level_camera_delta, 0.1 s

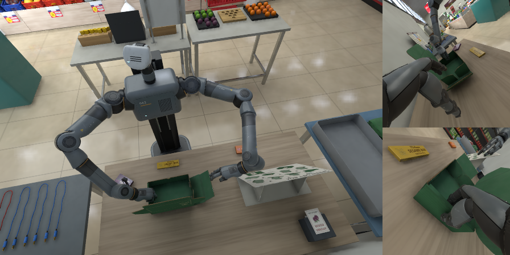R -289 1145 257, 2 99 -16, 97 2 24, 3, tips 17 37 122, 24 57 123, 6 56 124, -14 43 57. L 131 1017 343, -25 97 -5, 95 26 19, 96, tips 17 13 122, 29 -106 123, 6 -107 125, -13 -40 67. Base. Camera 1975, -3 83 55, 100 4 0

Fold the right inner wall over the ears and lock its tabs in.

R498500499500499500497t504530486i499486494m500485492r500500500 L500501500t500500500i500500500m500500500r500500500 B500500500
